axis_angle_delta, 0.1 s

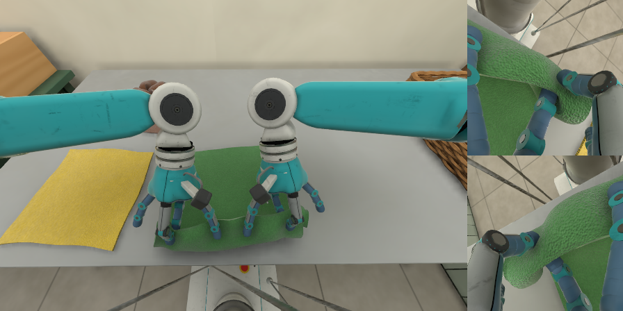R 234 -98 67, -59 -17 -79, 76 22 -62, 8, tips 0 -16 122, 76 0 122, 0 6 116, -76 0 122. L 219 105 67, -61 9 -79, -78 10 62, 4, tips 0 24 124, 76 0 122, 0 7 122, -75 0 122. Base. Head 0 54. Camera 149 0 395, 58 0 -81, 0 -100 0

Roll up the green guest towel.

right position: 0.5 -0.1 -0.8; rotation: -0.33 0.93 -0.13 6.2; gripper: 0.0; thumb: 0.0 2.2 -1.5; index: 0.0 0.0 0.0; middle: 0.0 -2.1 -1.5; ring: 0.0 0.0 0.0
left position: 0.5 0.2 -0.7; rotation: 0.17 0.98 0.08 6.1; gripper: 0.0; thumb: 0.0 -1.4 -0.6; index: 0.0 0.0 0.0; middle: 0.0 1.2 -0.8; ring: -0.1 0.0 0.0
base: 0.0 0.0 0.0
